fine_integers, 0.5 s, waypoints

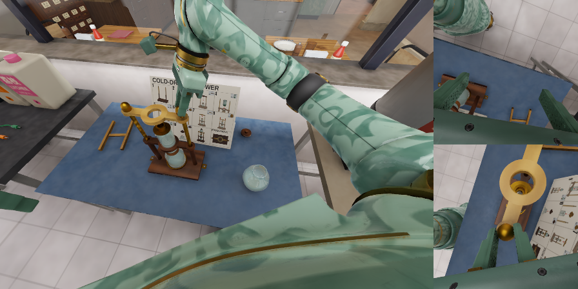R 466 -29 359, 0 37 -93, 100 3 1, 25. L 318 323 373, 1 1 -100, 39 92 1, 110. Base. Camera 137 -23 636, 53 -18 -83, -33 -95 0
46576,-2939,35913,-19831,-20480,-3989,2487,31792,32345,37270,6245,30694,112,10988,0,0,0

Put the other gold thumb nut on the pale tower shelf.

46489,-2868,36412,-19879,-20508,-3903,0,31759,32341,37349,6241,30722,91,11000,0,-4,2
